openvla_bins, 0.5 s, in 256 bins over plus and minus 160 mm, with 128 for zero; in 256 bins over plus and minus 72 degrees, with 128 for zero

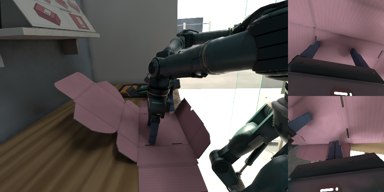R 112 50 670, 12 99 -6, 7 5 100, 0. L 25 115 556, -13 94 31, -1 -32 95, 100. Base. Camera 303, -5 -95 -32

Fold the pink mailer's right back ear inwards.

69 95 197 111 150 138 12 128 128 128 128 128 128 232 128 128 128
